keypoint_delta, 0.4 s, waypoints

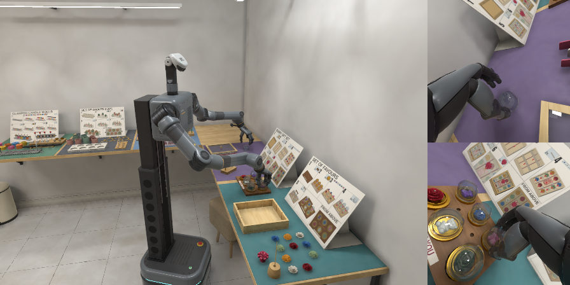R 292 824 1459, -1 100 -1, 77 1 64, 44, tips 16 14 124, 26 76 125, 6 74 124, -14 43 56. L 262 796 2124, -1 100 0, -84 -1 55, 63, tips 16 -7 123, 27 -87 124, 6 -86 124, -13 -41 67. Base. Camera 871, 0 35 94, 100 1 0

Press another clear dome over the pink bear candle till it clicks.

R500500500488501490512501510t501493500i501507500m500511500r500498506 L500500500496500503504500498t500500500i500500500m500500500r500500499 B500500500
